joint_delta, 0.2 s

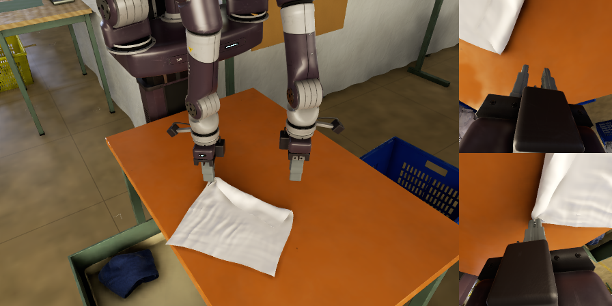R joints -11 53 23 112 0 -8 -39, 345 -135 838, 0 0 -100, 76 -65 0, 2. L joints -19 59 16 78 1 27 -111, 490 40 871, 0 -1 -100, -77 64 0, 30. Torso joints 810. Base. Camera 992 -461 1481, -67 41 -62, 54 84 -3

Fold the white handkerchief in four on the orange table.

R501500500500499500500501 L486515491478493513475500 B500500500
